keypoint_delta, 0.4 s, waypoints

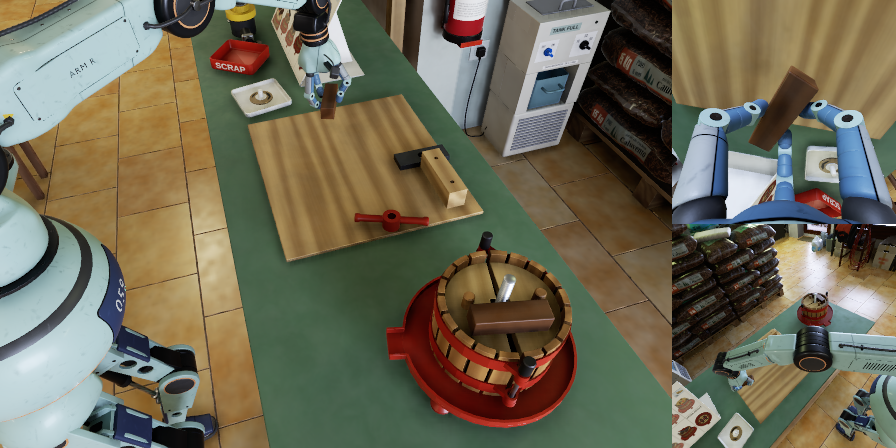R -45 659 1010, 10 99 4, -99 10 10, 37, tips 0 -28 147, 21 14 146, -22 14 146. Base. Camera 1491, -2 74 67, 100 3 0

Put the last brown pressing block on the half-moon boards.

R530465433474503483518496519t500516494i498490497m505489496 B500500500
